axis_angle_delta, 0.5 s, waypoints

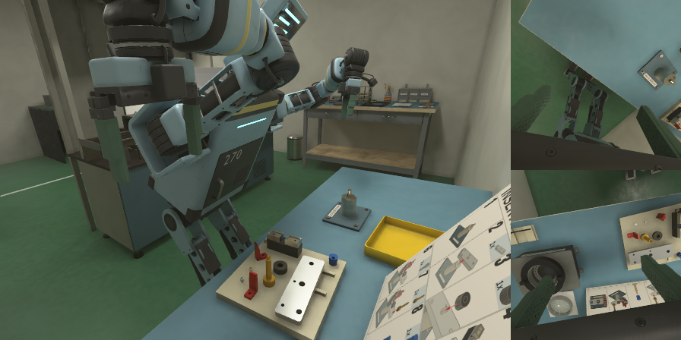R 341 -500 335, 0 0 -100, 0 100 0, 110. L 373 348 275, -3 -27 -96, 41 -88 23, 110. Base. Camera 625 -714 434, -51 79 -34, 85 53 -4

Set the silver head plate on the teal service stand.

right position: -0.3 0.1 0.2; rotation: -0.45 0.49 -0.75 2.3
left position: 1.6 -2.8 2.1; rotation: 0.98 -0.12 -0.13 15.9
base: 0.0 0.0 0.0
